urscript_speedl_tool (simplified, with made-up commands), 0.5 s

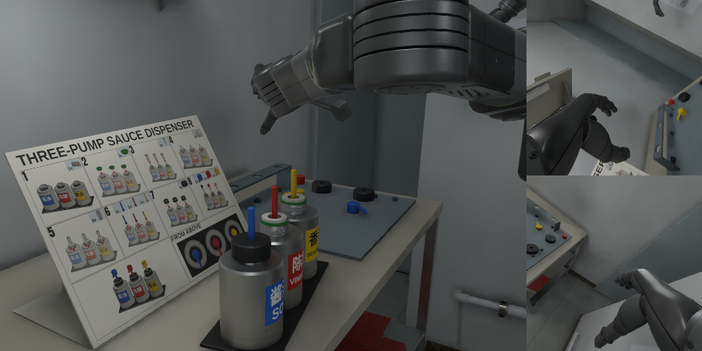R 623 51 1443, 0 100 0, -83 0 56, 96, tips 15 -12 123, 21 106 124, 4 106 125, -13 107 122, -28 104 102. L 13 133 928, -28 66 69, -22 66 -72, 70, tips 15 -4 125, 24 -89 125, 6 -89 126, -10 -40 66, -22 -39 60. Base. Camera 421, 0 27 96, 100 0 0

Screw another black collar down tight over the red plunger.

right: speedl(in_tool([-0.002, 0.002, 0.001, 0.00, 0.00, 0.00]), a=5)
right: rq_move(0)
right: set_thumb([0.000, 0.000, 0.000])
right: set_index([0.000, 0.000, 0.000])
right: set_middle([0.000, 0.000, 0.000])
right: set_ring([0.000, 0.000, 0.000])
right: set_little([0.000, 0.000, 0.000])
left: speedl(in_tool([0.087, -0.106, 0.068, -0.39, -0.19, -0.36]), a=5)
left: rq_move(69)
left: set_thumb([0.000, 0.000, 0.000])
left: set_index([0.000, 0.000, 0.000])
left: set_middle([0.000, 0.000, 0.000])
left: set_ring([0.000, 0.000, 0.000])
left: set_little([0.000, 0.000, 0.000])
set_base([0.000, 0.000, 0.000])
